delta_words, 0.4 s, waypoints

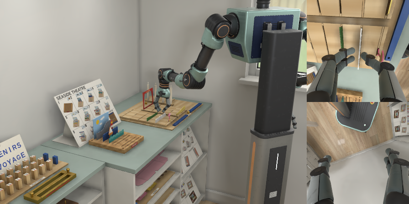R 753 812 2030, 0 100 0, -68 0 73, 126, tips 0 -75 146, 12 74 147, -12 74 147. L 53 800 2207, -9 99 5, 89 10 -45, 13, tips 0 16 146, 12 -15 146, -12 -15 147. Base. Camera 882, 0 32 95, 100 0 0

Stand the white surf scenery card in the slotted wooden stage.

R right 0t500500500i500500500m500500500 L right 1 down 37 near 4 open 2t500500500m500499500 B500500500
